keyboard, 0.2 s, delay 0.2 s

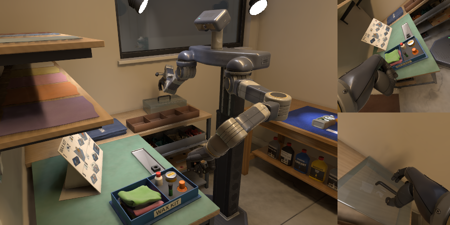R -72 568 2089, 1 100 0, -47 0 88, 56, tips 15 11 124, 24 82 126, 6 83 125, -10 40 66, -21 39 60. L 100 508 711, 0 100 0, 73 0 -68, 0, tips 21 -44 80, 18 -47 124, 6 -44 75, -10 -40 66, -22 -39 59. Base. Camera 1576, -1 35 94, 100 3 0

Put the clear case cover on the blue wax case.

R> d2 f11 w9 e1
